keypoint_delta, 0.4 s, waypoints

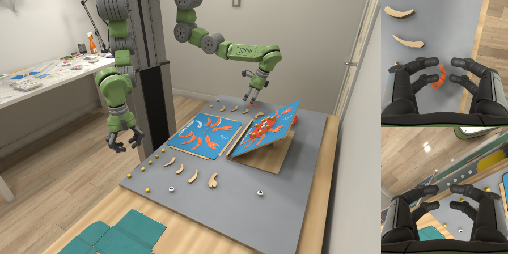R -262 506 695, 0 100 0, 87 0 49, 19, tips 18 -17 130, 18 17 130, -18 17 131, -18 -18 131. L 270 544 1110, -32 94 14, 40 0 92, 19, tips 18 18 131, 18 -18 131, -18 -18 130, -18 17 130. Base. Camera 580, -3 53 85, 100 6 0

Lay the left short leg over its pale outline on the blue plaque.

R500500500t500500500i500500500m500500500r500500500 L496523499499500496503500503t500499500i500501499m500500500r500500500 B500500500
